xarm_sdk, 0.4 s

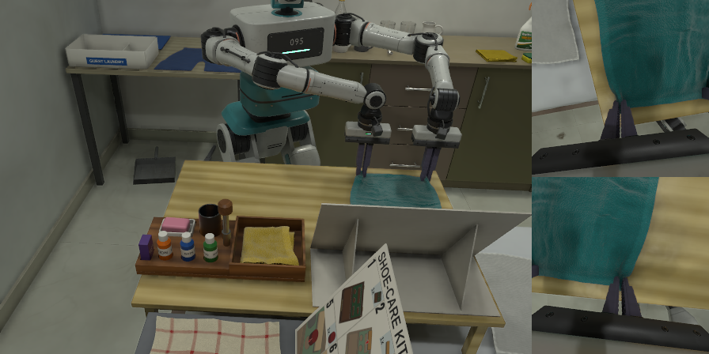R 480 75 15, 0 0 -100, -50 -87 0, 7. L 578 248 15, 1 -1 -100, -50 -87 0, 4. Base. Camera 1443 -703 809, -75 35 -56, 41 91 2
right.set_servo_cartesian([480.2, 75.0, 15.4, -179.8, 0.1, -29.7])
right.set_gripper_position(44)
left.set_servo_cartesian([578.3, 248.0, 15.3, 179.9, -0.7, -29.9])
left.set_gripper_position(29)
base.move(0.0, 0.0, 0.0)

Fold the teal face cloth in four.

right.set_servo_cartesian([478.3, 73.3, 23.4, -180.0, -0.2, -29.9])
right.set_gripper_position(24)
left.set_servo_cartesian([575.2, 245.7, 23.4, 179.9, -0.5, -30.0])
left.set_gripper_position(16)
